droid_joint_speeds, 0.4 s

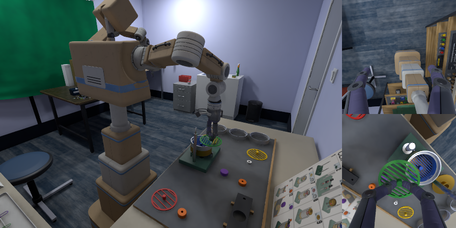R joints 68 122 -93 120 -65 -1 45, 81 -581 178, 0 0 -100, 73 68 0, 8, tips 0 -12 145, 0 13 146. L joints 128 10 -120 90 -68 37 -103, 411 149 352, 0 0 -100, 0 -100 0, 126, tips 0 75 146, 0 -74 147. Torso joints 607. Base. Camera -599 -846 590, 74 55 -38, 59 -81 0

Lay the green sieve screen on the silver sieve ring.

[0.06, -0.36, -0.05, 0.39, -0.06, -0.30, 0.90, 1.00, 0.000, 0.000, 0.000, 0.000, 0.000, 0.000, 0.01, 0.00, 0.00, 0.00, 0.00, 0.00, 0.00, 0.00, 0.000, 0.000, 0.000, 0.000, 0.000, 0.000, -0.002, 0.000, 0.000, 0.000]
